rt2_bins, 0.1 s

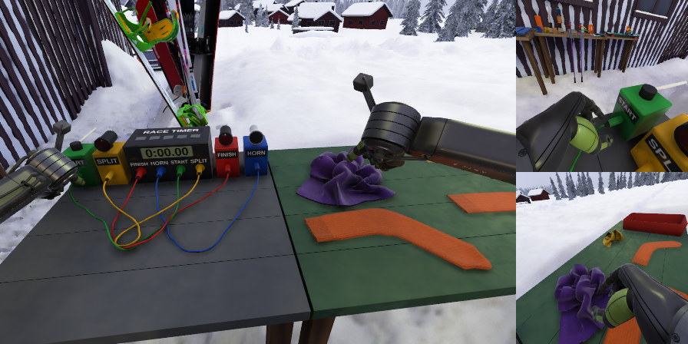R 589 -306 939, 63 18 -76, 26 -97 -1, 19, tips 15 23 124, 15 70 125, 7 44 74, -10 40 66, -21 39 60. L 722 439 832, 68 -6 -73, -9 -100 0, 19, tips 15 -23 125, 15 -71 125, 6 -44 73, -10 -40 65, -21 -40 57. Base. Camera 111 -10 1219, 84 -10 -54, -11 -99 0

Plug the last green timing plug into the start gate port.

0 128 128 128 128 128 128 205 128 128 128 128 128 128 128 128 128 128 128 128 128 128 128 122 130 136 128 128 129 204 128 128 128 128 128 128 128 128 129 128 128 128 128 128 128 128 128 128
